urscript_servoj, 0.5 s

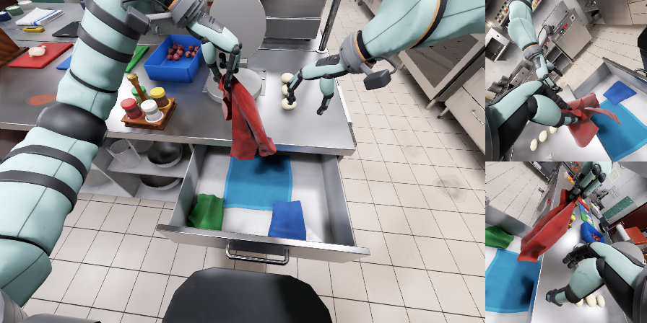R joints 142 59 -132 105 -37 31 141, 510 -95 1056, 0 0 -100, 48 88 0, 55, tips 13 6 104, 18 73 106, 4 73 105. L joints 78 37 -20 92 137 -127 23, 494 78 1113, 0 0 -100, -4 100 0, 0, tips 13 -31 106, 14 -43 105, 6 -38 53. Torso joints 215. Base. Head 6 46. Camera 155 8 1327, 57 7 -82, 10 -100 -2
servoj([2.4777, 1.0370, -2.3012, 1.8336, -0.6432, 0.5450, 2.4526]) # right
rq_move(81) # right
set_thumb([0.013, 0.006, 0.104]) # right
set_index([0.018, 0.073, 0.106]) # right
set_middle([0.004, 0.073, 0.105]) # right
servoj([1.3699, 0.6467, -0.3490, 1.6062, 2.3961, -2.2197, 0.4062]) # left
rq_move(255) # left
set_thumb([0.013, -0.031, 0.106]) # left
set_index([0.014, -0.043, 0.105]) # left
set_middle([0.006, -0.038, 0.053]) # left
set_torso([0.215])
set_base([0.000, 0.000, 0.0000])
set_head([0.0982, 0.7994])

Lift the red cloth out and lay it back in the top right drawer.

rq_move(80) # right
set_thumb([0.014, -0.046, 0.101]) # left
set_index([0.016, -0.031, 0.101]) # left
set_middle([0.006, -0.038, 0.052]) # left
set_head([0.1002, 0.7989])
